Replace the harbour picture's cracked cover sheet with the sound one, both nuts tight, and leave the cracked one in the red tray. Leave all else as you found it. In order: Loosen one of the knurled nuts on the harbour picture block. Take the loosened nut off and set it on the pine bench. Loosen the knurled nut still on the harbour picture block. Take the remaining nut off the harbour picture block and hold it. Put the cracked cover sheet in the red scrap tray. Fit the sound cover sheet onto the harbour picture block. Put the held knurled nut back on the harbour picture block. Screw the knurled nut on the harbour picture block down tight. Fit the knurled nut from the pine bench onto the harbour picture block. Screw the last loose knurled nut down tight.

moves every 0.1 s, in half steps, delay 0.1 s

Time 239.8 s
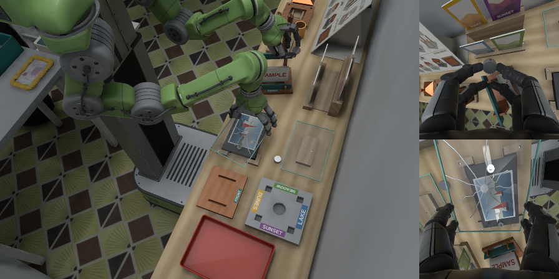C560 R514721389506600499422505562126t519429647i518571647m482571647r482429647e436679384 L550699449557582507455537419020t519518647i518482646m482490644r482510644e457688475

R486492376498544492500 Lt500494498i503508497
R486498376498546492500 Lt500495498i503507498m500499500r500501501
R484500376498546492500 Li503507498
R483500375498546492500 Li503507498m500498500
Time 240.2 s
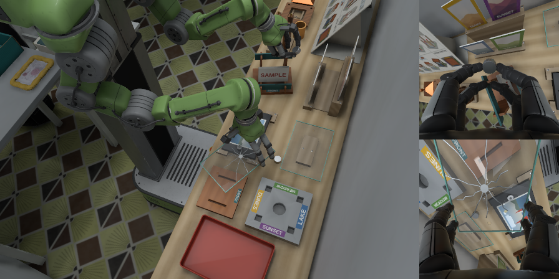C560 R512719363511599497446509584126t519429647i518571647m482571647r482429647e433682380 L550699449557582507455537419020t519518647i518482646m482490644r482510644e457688475

R485500374500544490500 Li503507498m500499500
R486498376500544490500 Li503509497m500501500r500499499
R483498375502544489500 Lt500494498i503510497m500503500r500498499
R483498375502544489500 Lt500493497i503510496m500503499r500497498
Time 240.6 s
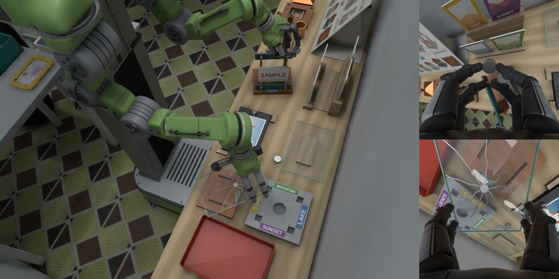C560 R509719337516599494476510597126t519429647i518571647m482571647r482429647e436684374 L550699449557582507455537419020t519518647i518482646m482490644r482510644e457688475

R486500376502544489500 Li503510496r500498499
R486500378502544489500 Li503509497
R485498380504544489500 Li503510497r500499500
R486498384504542489500 Lt500490496i503514495m500504498r500496498
